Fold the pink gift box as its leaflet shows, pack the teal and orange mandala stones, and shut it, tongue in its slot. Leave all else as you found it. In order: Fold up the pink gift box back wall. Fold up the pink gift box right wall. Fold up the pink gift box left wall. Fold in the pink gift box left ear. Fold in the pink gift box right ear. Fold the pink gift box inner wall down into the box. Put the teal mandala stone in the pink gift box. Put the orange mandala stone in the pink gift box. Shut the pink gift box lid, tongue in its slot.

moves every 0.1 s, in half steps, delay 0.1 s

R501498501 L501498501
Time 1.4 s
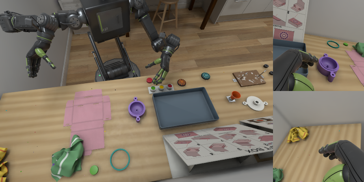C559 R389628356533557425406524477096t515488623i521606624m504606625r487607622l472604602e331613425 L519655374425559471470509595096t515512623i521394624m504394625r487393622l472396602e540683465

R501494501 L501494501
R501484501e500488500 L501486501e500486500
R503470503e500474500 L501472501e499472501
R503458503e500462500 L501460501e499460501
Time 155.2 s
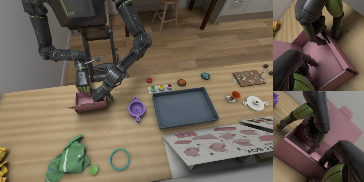C559 R429682358508592462522462410006t515531623i516560624m506544568r490541561l479540555e351666427 L450682344508599486598495520063t515509624i515405626m506457574r490460566l476462560e507637417

R499500496496500498500t502517494i502487495m500500499r500501499 Ll500499500
R500498497493500498500t503518494i502486495r500501499
R500498497492500497500t502519493i502485494l501500499 Li503507502
R500498497490500498500t503520493i503484493r500500499
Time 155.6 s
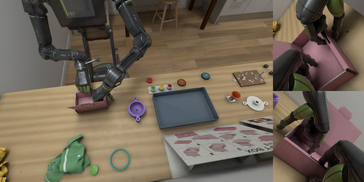C559 R429682358508591460522459411005t516532623i516560624m506544567r490542560l478540554e350666427 L450682344508599486598495520063t515509624i515405626m506457574r490460566l476461560e507637417

R500498497490498498500i503483493m500500499
Rt503522492i503481492 Li503507501
Ll500501500
Rt503524491i504480491m500501499r500501499l500501499 Li504506501
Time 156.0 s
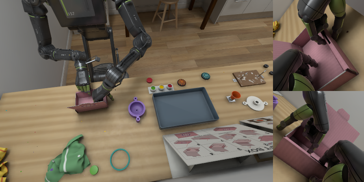C559 R429682358509590457523456413004t516533623i516560624m506544566r490541559l479540554e349666429 L450682344508599486598495520063t515509624i515405627m506457574r490460566l476461560e507637417

Rt503525490i504479490
Ri504478490m500501499r500501498
Rt503526489i503476489m500500499l500500499
Rt504527488
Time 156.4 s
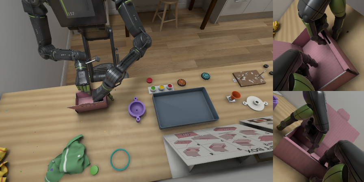C559 R429682358509590457523456413005t516533623i517560624m506545565r490542558l479541553e349666429 L450682344508599486598495520062t515509624i515405626m506457574r490460566l476462560e507637417

R502498496493500498500t504528488i504475488m500500499
R501498499489500497500t504529487i504473487 Ll500499500
R500496497489500497500
R500496497490500498500t505530486i506472485m500500499r499501499l500501499 Li504507501
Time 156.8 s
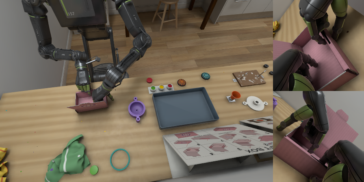C559 R429682358510588453522452415004t516534623i516561624m506545564r490542557l478541552e349667430 L450682344508599486598495520062t515509624i515405626m506457574r490460566l476462560e507637417

R500496497493500498500 Ll499500501
hold
Li504507502
hold
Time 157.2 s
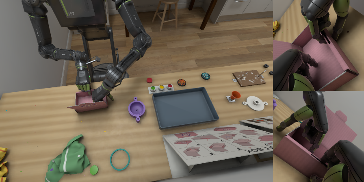C559 R429682359510587451522450416000t516535622i517556622m507545563r489543556l478542551e348667431 L450682344508599486598495521062t515509624i515405626m506457574r490460566l476462560e507637417

Ri504478489
hold
R502494493503500500500t502518493i502486494 Li504506501
R502492490514500503500t500503499i500497499
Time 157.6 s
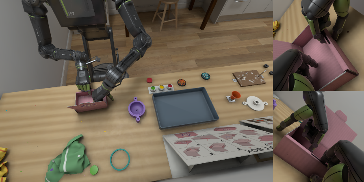C559 R429682359510587451522450416000t517536622i517556623m507545563r489543556l478542551e348667431 L450682344508599486598495521062t515509624i515406627m506457574r490460566l475462560e507637417

R502492487524502505500t500498500i500502500 Li504505501
R502492487530502505500t500497500i500504500
R502494490532500505500t500493500i499509501m500500502r500499501l500499501e522486460
R500496492532500505500t499492501i499510502m500499505r500500503l500500503 Li504505501
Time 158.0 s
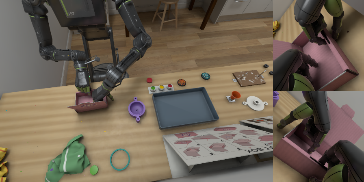C559 R429682358507595468523468408006t516530623i517558623m507545563r489543556l478542551e352666426 L450682344508599486598495521062t515509624i515405626m506457574r490460566l475462560e507637417

R502496493531500507500t499491501i499509502m500499504r500499504l500499504
R503496494532500508500t499496501i499506501m500499507l501498506
R502496496528500506500i499504501m500500506r501497504l501498504
R500498497516500502500m500500502r501498504l501500502
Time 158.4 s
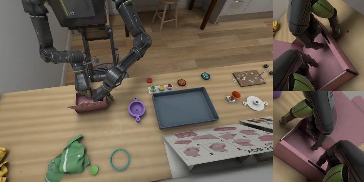C559 R429681357502600491524491403019t515522624i515569625m507543570r490542561l478540557e358663418 L450682344508599486598495520063t515509624i515405626m506457574r490460566l475462560e507637417

R500498500m500500502r500499504l501500502
Rm500500502
Rr500500502 Li504506501
Rl500499501
Rm499501502r500500501
R499500501
R497500503 Li504507502
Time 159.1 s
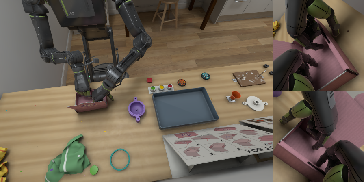C559 R430681357501600495524495403020t515522624i515571625m506543574r490540566l479539560e360662417 L450682344508599486598495520063t515509624i515405626m506457574r490460566l475462560e507637417

Rm500500501
hold
hold
R499482501e493488481 L501520513503488492500
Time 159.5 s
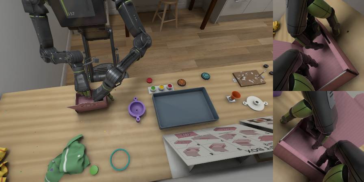C559 R429681357501600495524495403020t515522624i515571625m506544575r490540566l479539560e359662417 L450682344508599486598495520062t515509624i515406627m506457574r490460566l475462560e507637417

R499462501m500499500e490478466 L500520517499476490500i504506501
R500450500e498480466 L498522521497470489500
R496452498m500500499e499484473 L497518520497472489500i503504501l502500499
R475452494497498494500e472484479 L501496516500482492500l503499499
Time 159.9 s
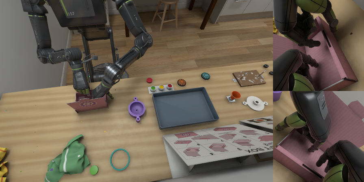C559 R429676357501600495524495403020t515522624i515571625m506543575r490540566l479539560e358659412 L449681345510598485595495532062t515509624i516406627m506457574r490460566l475462560e510639420

R449454487495496489500e442488494 L501470510
R427460484491496484500e419494513 L498444504i501503500
R414466485489496480500e406496529 L498432504i498493498l501500500
R409468482488496478500 L507434507500494500500i497489497
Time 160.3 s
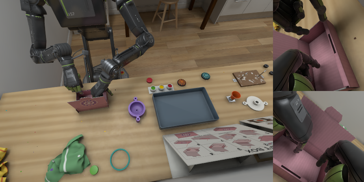C559 R420666354508599491525489404020t515522624i515571625m506544574r490540566l479539560e348656410 L449676347515598485591492542060t515509624i519410628m506457574r490460566l478461559e511638420

R409468482488494478500 L515438508498488507500i497490498
R410468481488494478500 L528454509498480516500
R410470481488496478500 L538470511498474518500
R411470479488496478500 L542482512497472520500
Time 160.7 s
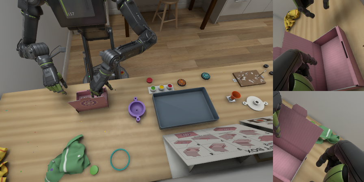C559 R401659350525595483526477406020t515522624i515571625m506544574r490540566l479539560e326654419 L452664349511598485587498549066t515509624i515398625m506457574r490460566l479461559e516635421

R411470479488496478500 L541484511497470523500
R410470481488496478500 L541486511497470523500
R416472481488496481500 L544486511495470521500
R448482489492498488500 L542486512497470520500
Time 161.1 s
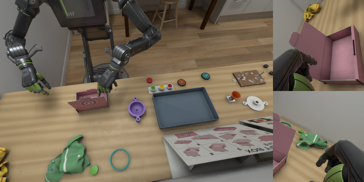C559 R382653345540588476524465410020t515522624i515571625m506544574r490540566l479539560e308645431 L460660351499599484573512567066t515509624i515398625m506457574r490460566l479461559e523637431

R483492497 L542486512498472521500
L544486511497472523500
L544488511495470521500
L543486514497470520500
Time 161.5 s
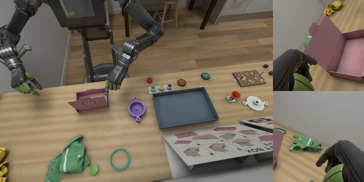C559 R376650343545585474523460411020t515522624i515571625m506544574r490540566l479539560e303641434 L469657353487597480554524580066t515509624i515398625m506457574r490460566l479461559e529638442

L542484515497470520500
L545484515495470518500
L548484515497468517500
L552484517497466517500
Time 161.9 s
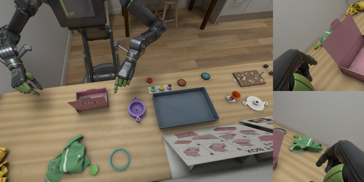C559 R376650343545585474523461411020t515522624i515571625m506544574r490540566l479539560e303641434 L478654355478594473531533589066t515509624i515398625m506457574r490460566l479461559e533638453

L553482518497466514500
L556480521497466508500
L560478523498464504500
L566476523500464500500
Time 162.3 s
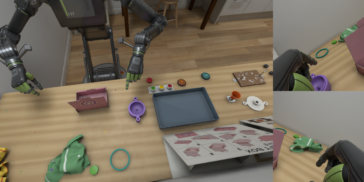C559 R376650343545585474523461411020t515522624i515571625m506544574r490540566l479539560e303641434 L490651359476590465504537593066t515509624i515398625m506457574r490460566l479461559e535638464

L567474525500466494500
L569474526502468487500e515478522
L569474526506468483500
L569474523508470479500
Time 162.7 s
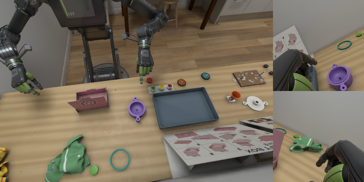C559 R376651343545585474523461411020t515522624i515571625m506544574r490540566l479539560e303641434 L505646364489591460481538591066t515509624i515398625m506457574r490460566l479461559e538635471

L567474525508472476500
L567474525508472476500
L567476525509470478500
L567476525509470478500
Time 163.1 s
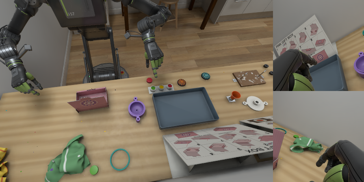C559 R376650343545585474523461411020t515522624i515571625m506544574r490540566l479539560e303641434 L520640369511593464467537587066t515509624i515398625m506457574r490460566l479461559e541629472

L567474525508472476500
L567474525506472478500
L569476523506472478500
L567476522508472476500
